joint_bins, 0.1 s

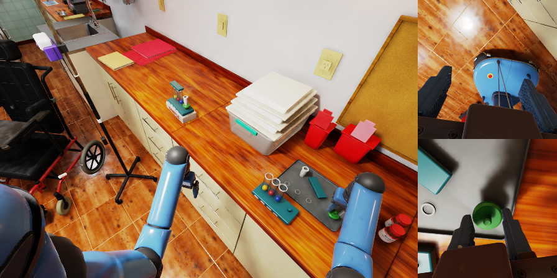R joints 17 25 76 0 -97 0, 576 -368 54, 6 -2 -100, -29 -96 0, 40. L joints 3 9 104 0 -113 -3, 478 236 81, 0 0 -100, 0 -100 0, 94. Torso joints 802. Base. Camera 107 22 829, 66 19 -73, 28 -96 0

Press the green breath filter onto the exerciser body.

128 128 128 128 128 128 108 128 128 128 128 128 128 255 128 128 128 128
